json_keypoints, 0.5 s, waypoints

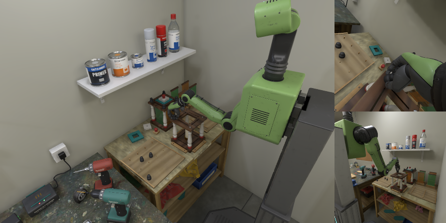R 597 -167 222, 1 -10 -99, 99 12 0, 16, tips 13 30 124, 25 62 125, 5 61 124, -10 40 59. Base. Camera -51 728 1067, 50 -64 -58, -81 -59 -5
{"arm": {"points": [595.6, -154.6, 341.7, 579.1, -168.9, 222.4, 615.0, -164.6, 222.4], "thumb": [12.8, 30.4, 123.7], "index": [25.5, 61.9, 125.2], "middle": [5.5, 61.1, 124.5], "ring": [-9.8, 40.4, 59.1]}, "base": [0.0, 0.0, 0.000]}

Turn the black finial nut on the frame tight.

{"arm": {"points": [595.7, -178.1, 342.2, 587.0, -166.9, 222.6, 608.2, -170.4, 222.7], "thumb": [19.4, 56.4, 113.7], "index": [21.2, 47.4, 120.4], "middle": [6.0, 49.6, 119.5], "ring": [-9.8, 41.4, 57.1]}, "base": [0.1, 0.0, 0.001]}
